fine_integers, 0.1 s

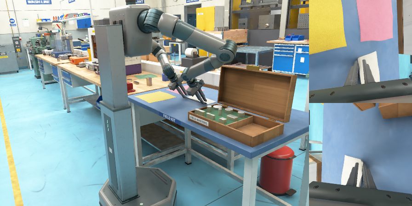R 470 -207 25, 56 0 -83, -83 0 -56, 16. L 469 5 25, 56 0 -83, 83 0 56, 16. Base. Camera -724 -1501 566, 50 82 -30, 85 -53 -5
46963,-20722,2453,-18843,18777,-5741,1556,46855,538,2516,18814,18773,5824,1646,0,0,0

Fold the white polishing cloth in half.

46641,-20711,2597,-18841,18772,-5763,1556,46495,513,2626,18801,18766,5845,1646,3,12,3
